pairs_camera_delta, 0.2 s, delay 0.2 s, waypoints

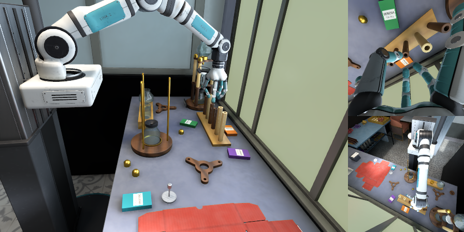R 211 -108 1058, -5 90 43, 99 0 11, 35, tips 0 -26 146, 113 -36 129, 15 20 147, -15 20 147, -113 -37 129. Base. Camera 531, 4 -90 -43

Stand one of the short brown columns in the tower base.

position x=-2 y=+30 z=+13 grip=+1 thumb thumb_x=+0 thumb_y=-1 thumb_z=+0 index index_x=+0 index_y=+0 index_z=+0 middle middle_x=+0 middle_y=+0 middle_z=+0 ring ring_x=-1 ring_y=+0 ring_z=-1 little little_x=+0 little_y=+0 little_z=+0 | base forward=+0 left=+0 turn_left=+0.0
